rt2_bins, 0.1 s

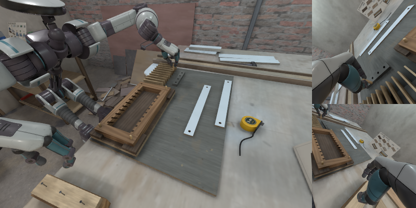R 656 -438 184, 0 0 -100, 86 51 0, 53, tips 21 21 153, 30 94 155, 6 95 155. L 704 323 117, 6 34 -94, -100 -1 -7, 0, tips 21 -46 153, 24 -70 155, 9 -55 79. Base. Camera 1013 -480 525, -38 66 -65, 89 44 -8

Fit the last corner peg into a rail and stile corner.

0 128 128 128 128 128 128 142 128 128 128 128 128 128 128 128 128 118 113 128 128 128 128 255 128 128 128 128 128 128 128 128 128 128 128 128
